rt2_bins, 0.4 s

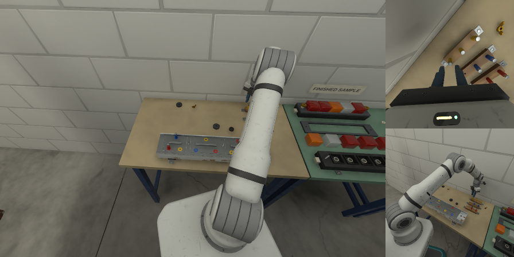R 611 -392 80, 0 1 -100, -86 -51 0, 26. Base. Head -15 52. Camera -3 129 747, 60 -16 -78, -27 -96 0

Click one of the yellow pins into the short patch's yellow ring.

0 129 124 125 128 128 128 196 128 128 128 128 128
